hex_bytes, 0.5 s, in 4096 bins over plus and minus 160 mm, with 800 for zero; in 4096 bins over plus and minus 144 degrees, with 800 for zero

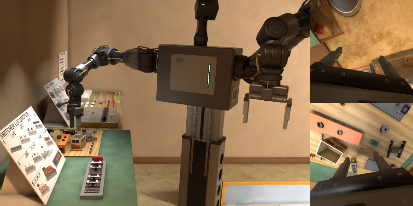R -419 515 1694, 0 100 0, -64 0 77, 70. L 362 255 981, 0 100 0, 89 0 -45, 110. Base. Camera 605, 1 21 98, 100 -4 0

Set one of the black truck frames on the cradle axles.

6FFD1C8528007FD8955D6800800800800800800000800800800
